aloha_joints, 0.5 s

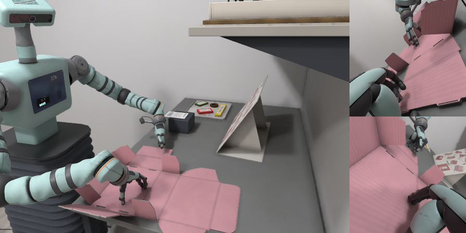R joints 36 37 -23 88 96 -87 -18, 504 -173 14, 2 2 -100, 34 94 3, 81, tips 13 -6 102, 17 90 104, 4 88 106. L joints 31 44 -32 96 92 -55 -20, 496 143 11, 14 -24 -96, -48 83 -28, 28, tips 13 -12 90, 13 -67 91, 5 -36 63. Torso joints 276. Base. Camera 842 -782 578, -26 88 -39, 96 27 -3
[0.533, 0.762, -0.550, 1.674, 1.606, -0.956, -0.353, 0.34, 0.013, -0.012, 0.090, 0.013, -0.067, 0.091, 0.005, -0.036, 0.063, 0.621, 0.638, -0.396, 1.545, 1.678, -1.513, -0.315, 1.00, 0.013, -0.006, 0.102, 0.017, 0.090, 0.104, 0.004, 0.088, 0.106, 0.276, 0.000, 0.000, 0.000]

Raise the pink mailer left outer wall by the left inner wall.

[0.556, 0.733, -0.585, 1.669, 1.537, -0.959, -0.287, 0.34, 0.013, -0.012, 0.090, 0.013, -0.067, 0.091, 0.005, -0.036, 0.063, 0.628, 0.627, -0.416, 1.514, 1.662, -1.521, -0.315, 1.00, 0.016, -0.007, 0.103, 0.017, 0.090, 0.104, 0.004, 0.094, 0.106, 0.275, 0.000, 0.000, 0.000]
